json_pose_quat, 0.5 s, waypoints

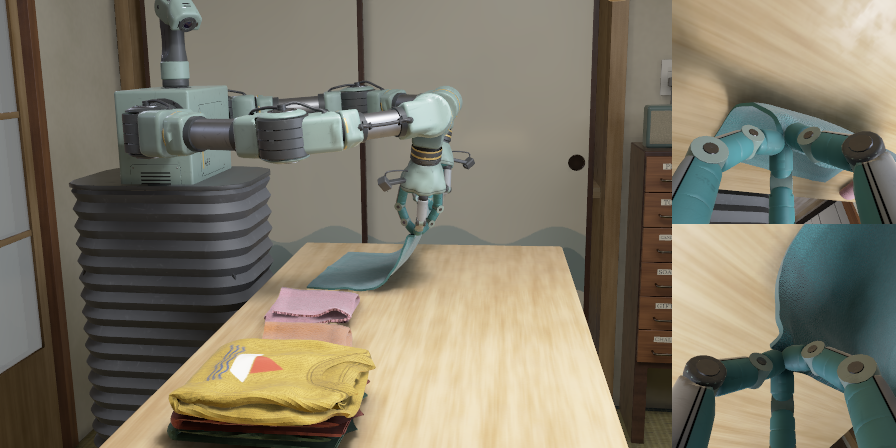R 596 -196 951, -13 26 -96, -13 95 27, 0, tips 0 -7 142, 8 2 143, -8 3 143. L 595 86 949, -14 -25 -96, 86 -52 1, 2, tips 0 9 145, 4 -7 142, -7 -7 143. Base. Camera 737 -1786 1290, -19 96 -20, 98 18 -3
{"right": {"position": [0.596, -0.196, 0.951], "rotation": [0.056, 0.076, -0.986, -0.135], "gripper": 0.000, "thumb": [0.000, -0.007, 0.142], "index": [0.008, 0.002, 0.143], "middle": [-0.008, 0.003, 0.143]}, "left": {"position": [0.595, 0.086, 0.949], "rotation": [0.077, 0.862, 0.485, -0.125], "gripper": 0.002, "thumb": [0.000, 0.009, 0.145], "index": [0.004, -0.007, 0.142], "middle": [-0.007, -0.007, 0.143]}, "base": [0.000, 0.000, 0.000]}

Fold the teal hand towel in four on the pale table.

{"right": {"position": [0.586, -0.196, 0.952], "rotation": [0.047, 0.069, -0.987, -0.137], "gripper": 0.011, "thumb": [0.000, 0.007, 0.134], "index": [-0.015, -0.008, 0.126], "middle": [0.014, -0.008, 0.126]}, "left": {"position": [0.593, 0.087, 0.951], "rotation": [0.082, 0.865, 0.480, -0.120], "gripper": 0.011, "thumb": [0.000, -0.009, 0.133], "index": [-0.012, 0.007, 0.127], "middle": [0.014, 0.008, 0.127]}}
